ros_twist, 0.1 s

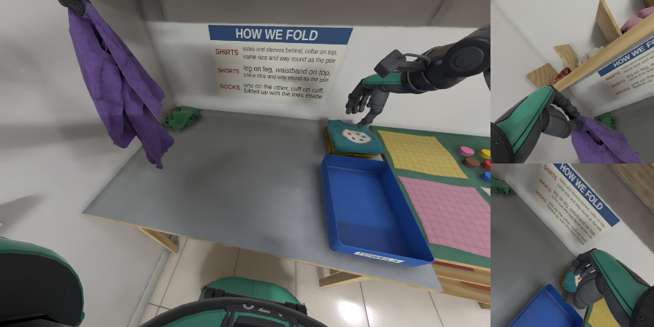R 542 -216 278, 10 2 -100, 97 22 10, 40, tips 15 19 124, 21 74 125, 4 74 125, -13 75 122, -28 76 109. L 477 355 503, 48 8 -87, -86 -16 -49, 0, tips 16 -34 125, 22 -48 125, 8 -48 126, -13 -47 122, -28 -49 109. Base. Head 9 43. Camera 129 13 527, 64 11 -76, 15 -99 -2

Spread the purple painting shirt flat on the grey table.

right_twist: {linear: {x: 0.000, y: 0.000, z: 0.000}, angular: {x: 0.00, y: 0.00, z: 0.00}}
right_gripper: {position: 0.040}
right_thumb: {thumb_x: 0.000, thumb_y: 0.000, thumb_z: 0.000}
right_index: {index_x: 0.000, index_y: 0.000, index_z: 0.000}
right_middle: {middle_x: 0.000, middle_y: 0.000, middle_z: 0.000}
right_ring: {ring_x: 0.000, ring_y: 0.000, ring_z: 0.000}
right_little: {little_x: 0.000, little_y: 0.000, little_z: 0.000}
left_twist: {linear: {x: -0.023, y: 0.000, z: -0.071}, angular: {x: -0.03, y: 0.06, z: -0.13}}
left_gripper: {position: 0.000}
left_thumb: {thumb_x: 0.000, thumb_y: 0.000, thumb_z: 0.000}
left_index: {index_x: 0.000, index_y: 0.000, index_z: 0.000}
left_middle: {middle_x: 0.000, middle_y: 0.000, middle_z: 0.000}
left_ring: {ring_x: 0.000, ring_y: 0.000, ring_z: 0.000}
left_little: {little_x: 0.000, little_y: 0.000, little_z: 0.000}
cmd_vel: {linear: {x: 0.000, y: 0.000}, angular: {z: 0.00}}
head: {pan: 0.00, tilt: 0.00}
